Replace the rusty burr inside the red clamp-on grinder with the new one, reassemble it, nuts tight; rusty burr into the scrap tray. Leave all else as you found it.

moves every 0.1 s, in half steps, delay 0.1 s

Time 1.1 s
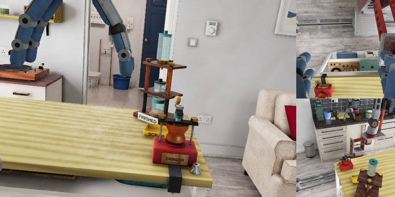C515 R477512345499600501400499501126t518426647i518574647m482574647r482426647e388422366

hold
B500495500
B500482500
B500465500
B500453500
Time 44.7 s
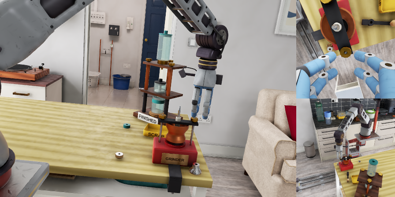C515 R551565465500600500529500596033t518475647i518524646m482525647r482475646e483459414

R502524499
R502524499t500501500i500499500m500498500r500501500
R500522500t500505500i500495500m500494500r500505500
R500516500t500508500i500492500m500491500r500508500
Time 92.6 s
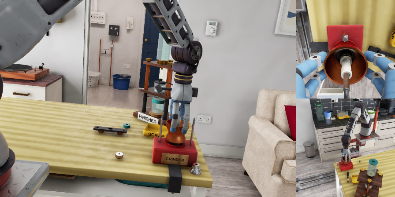C515 R534578466500600500501500600067t519459647i518542647m482542647r482459647e477456417

hold
R500498500t499510499
R500488500
R500476500
R500456500
R500442500
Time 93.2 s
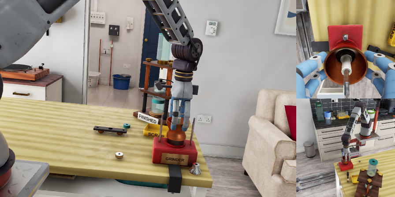C515 R534575466500600500501500600067t519459647i518542647m482542647r482459647e476455417

R500432500
R500428500
R500426500
R500428500
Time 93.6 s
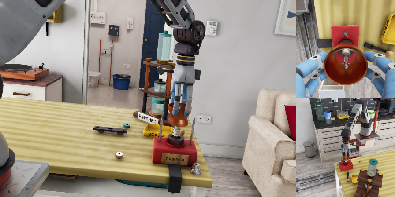C515 R534559466500600500501500600067t519459647i518542647m482542647r482459647e471448412

R500430500
R498432501
R494440502
R489452504
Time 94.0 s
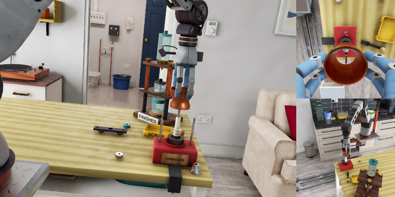C515 R533545466500600500501500600067t519459647i518542647m482542647r482459647e467444409

R477470508
R465488515
R451510522
R439522526
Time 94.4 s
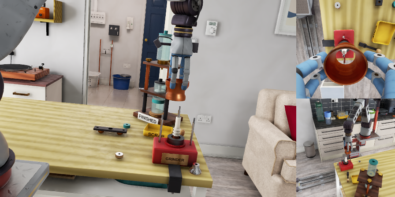C515 R528542469500600500501500600067t519459647i518542647m482542647r482459647e464442408

R429530528
R425530529
R424532532
R424532532
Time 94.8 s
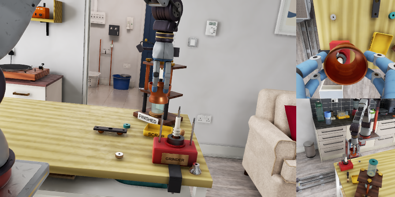C515 R513548475501600500501500600067t519459647i518542647m482542647r482459647e458440411

R424532532
R426530531
R426532531
R424532532
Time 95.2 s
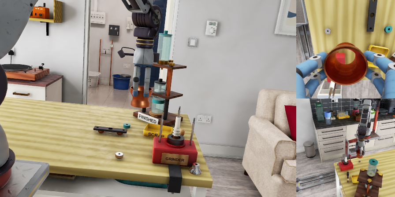C515 R496555482501600500501500600067t519459647i518542647m482542647r482459647e451440416

R424532532501500502500
R424530532
R425530529
R424532532
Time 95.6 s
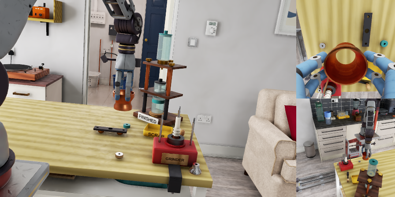C515 R480562489500600500501500600067t519459647i518542647m482542647r482459647e446441421

R424532532
R424532532
R425530529
R424532532
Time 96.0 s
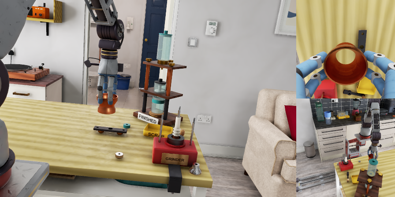C515 R464569495500600500501500600067t519459647i518542647m482542647r482459647e440444427

R424532532
R424532532
R426532531
R426532531
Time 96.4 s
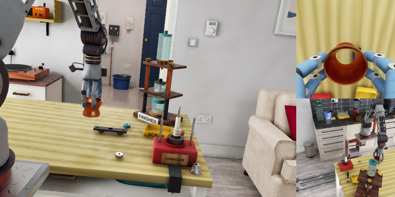C515 R449576501500600500501500600067t519459647i518542647m482542647r482459647e433448434

R431540527
R439546524
R454554521
R467558514
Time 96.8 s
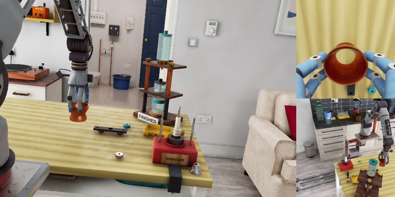C515 R437584506501600500501500600067t519459647i518542647m482542647r482459647e428452439

R482554509
R492542503
R500526500
R500514500
